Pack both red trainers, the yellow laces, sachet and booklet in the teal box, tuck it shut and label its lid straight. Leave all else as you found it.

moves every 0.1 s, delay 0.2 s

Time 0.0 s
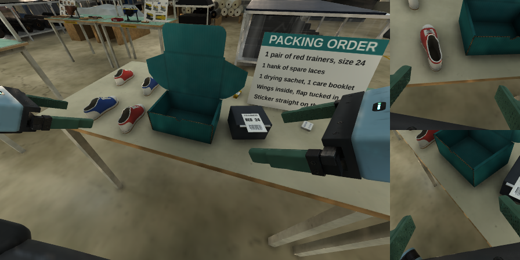C545 R532545293446565554570498572110e621560259 L428556321541565564583502445110e355556241

hold
R500498500 L500498500
R500493500e499494500 L500492500e501497501
R500486499e498488499 L500485499e501492502
R500480499e498482498 L500480499e501486502
R500475500501500500500e498478499 L500476500500500500500e501481502
R500472500e498475500 L500472500501500500500e500477502
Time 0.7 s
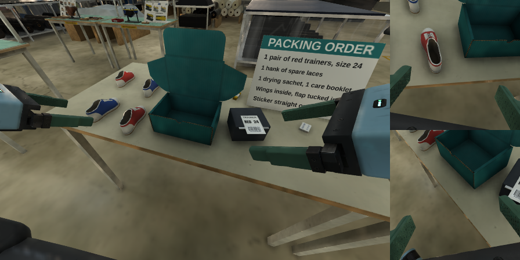C545 R533545294446565554570498572110e620561260 L428556322541565564583502444110e355558242

R500477500e499478499 L499477500e500480501
R500480500e499481498 L499480500e500482501
R500482500e499482497 L500482500e500482500
R500480500e499481497 L500481500e500480500
R500480500e500480497 L500480500e500480500
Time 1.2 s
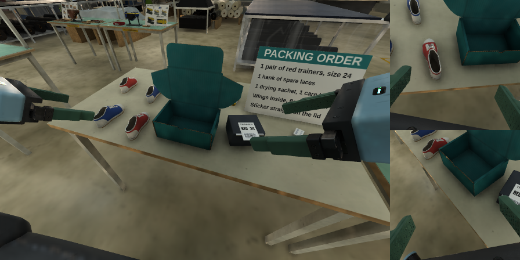C545 R533542297446564555570497572110e620560262 L429554325541564565583503444110e356558246

R500480500e500480497 L500479500e500480500
R500481500e500481496 L500481500e500481500
R500481500e500480495 L500481500e500480499
R500481500e500480495 L500480500e500479499
R501482500e500481494 L500481500e500480499
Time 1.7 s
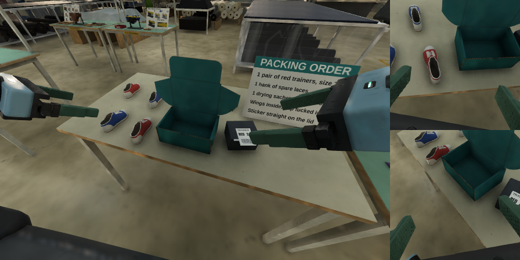C545 R533543300446564555570497572110e620560264 L430554328541564565583503444110e356558250

R501485500e500483493 L500485500e500482498
R500490501e500487491 L500490501e501486497
R500497501499500500500e500494493 L500497501499500500500e501494499
hold
hold
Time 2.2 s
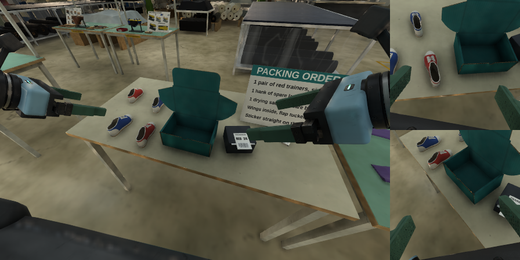C545 R535547305446564554570498572110e621563265 L430558334541564565583503444110e357560254

hold
hold
hold
L500500500 B501501500
B503504499
B505508498
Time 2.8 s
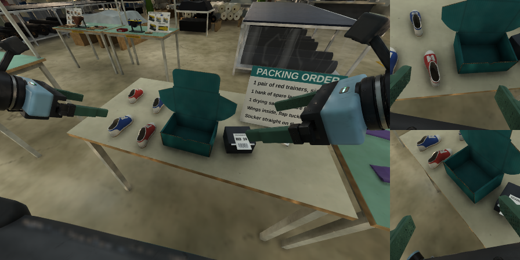C545 R535547306446565554570498572110e622563264 L431559334541565564583502444110e358560254

B508512498
B510515498
L499500501 B513518497
B515521496
B517524495
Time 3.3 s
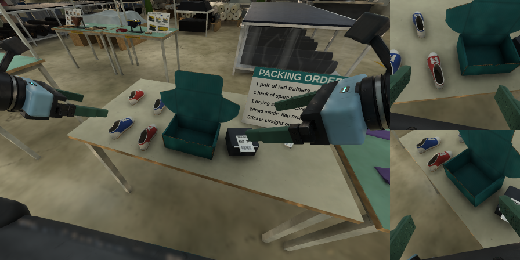C545 R535547306446565554570498572110e621563265 L431559334541565564583502444110e357560254

R499500501 B519527494
B520530494
B521532494
B523534494
B525535493
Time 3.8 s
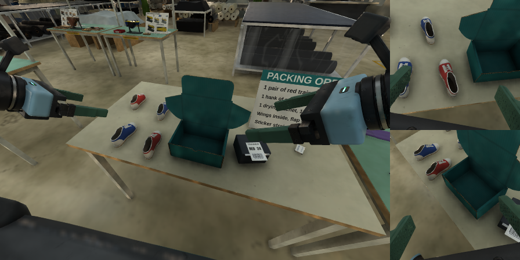C545 R535547306446565554570498572110e621563265 L430559334541565564583502444110e357560254

B525536493
B526537493
B526538493
B527538493
B527538493
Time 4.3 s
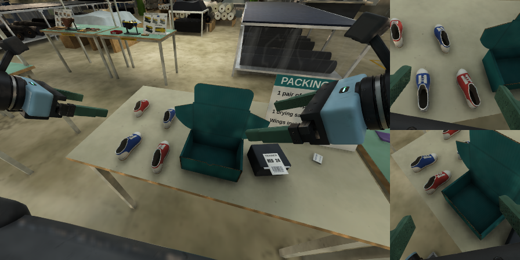C545 R535547306446565554570498572110e621563264 L430559334541565564583502444110e358560254

B526538493
B525537493
B525535493
B523533493
B522532494
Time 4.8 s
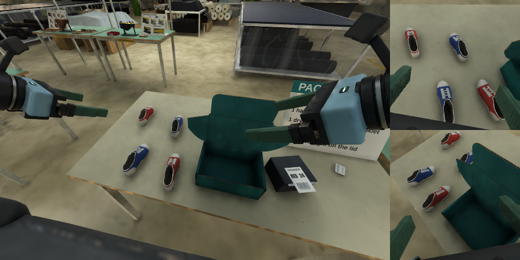C545 R535547306446565554570498572110e621563265 L430559334541565564583502444110e358560254

B520530494
B519527495
B517525495
B515522496
B513519496
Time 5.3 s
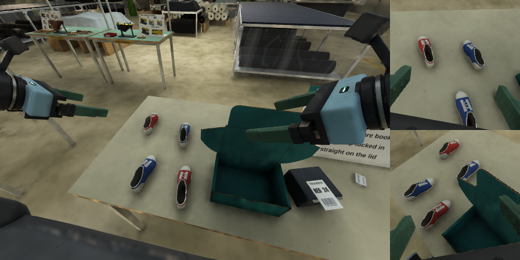C545 R535547306446565554570498572110e622563264 L431559334541565564583502444110e358560254

B511515497
B508512498
B506508499
B503505499
hold
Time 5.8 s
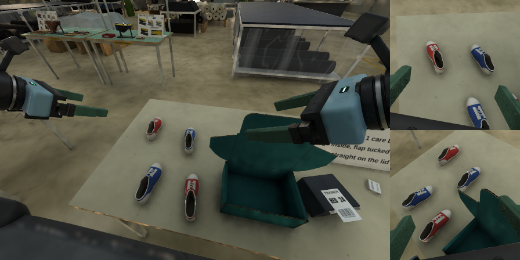C545 R535547306446565554570498572110e622563264 L431559334541565564583502444110e358560253

hold
hold
hold
hold
hold
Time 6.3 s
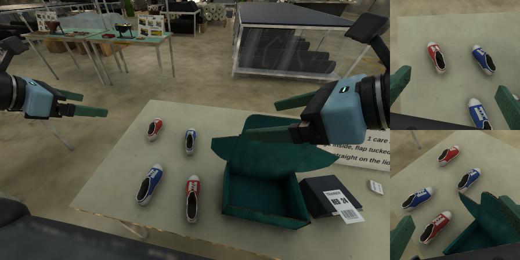C545 R535547306446565554570498572110e621563265 L430559334541565564583502444110e357560254

hold
R510496499500499501492 L498503503503500497500
R521492499499499502479 L496507506505499493494
R532488502 L495513511508498490500
R541486504500500501486 L494518516510497488493
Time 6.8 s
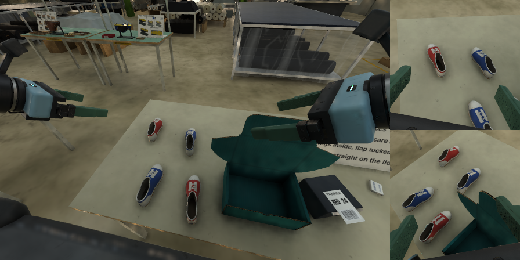C545 R538546305445564553569499572096e623563263 L430560335543562566583501444110e358564253

R546486505500500501500 L494527524507494490500
R549487505501501502488 L496534531503491493493
R551489505 L500538536496489498500
R551492504501501501497 L504537537490490502493e504492530
R548496502 L505530535487492504500e508490540
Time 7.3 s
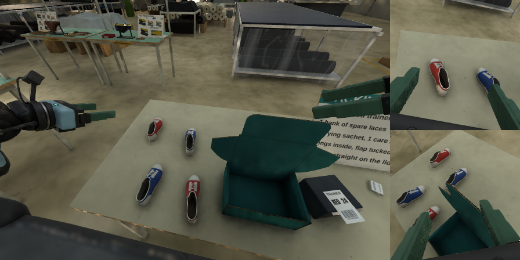C545 R561539308444563554569501572063e633562249 L427574347544547576588492454090e366586249

R544499501500501500500 L505526533485493505500e520503545
R542500500500501499500 L506525535483494506494e535514551
R543502500499501498500 L510525538480495506500e543510556
R539504500498502498500 L513523540478496506496e545497558
R529503500 L515521539477495507500
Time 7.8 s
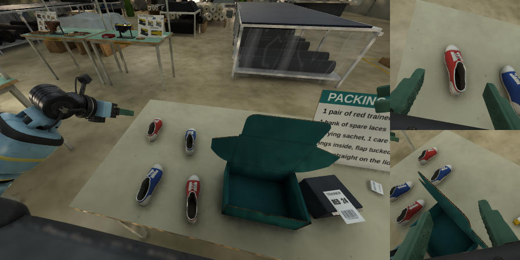C545 R586537309444562555570500571060e639562234 L431590366530570565594489468077e375587271

R518502500 L516518535478494507500
R508501500500500499500 L516513530480493507500
L516511526482493508500
L515509521484493508500
L513508516487493507500
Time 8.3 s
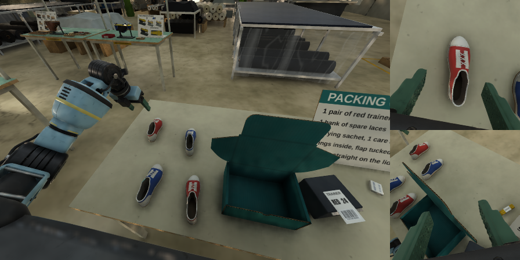C545 R598539309446564555571500570060e641561228 L440601385515593533598491482073e401580300

L509505511490494506500
L506503507493496505500
L503501504
L500501501499499501500
hold
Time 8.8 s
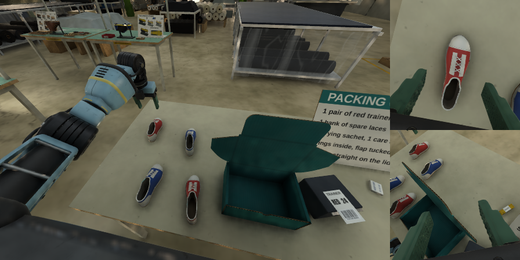C545 R598539309446564555571500570060e641561229 L446604392501599514600500492073e422567312

hold
L500507495
L501516489
L501524483500501500500
L501528479
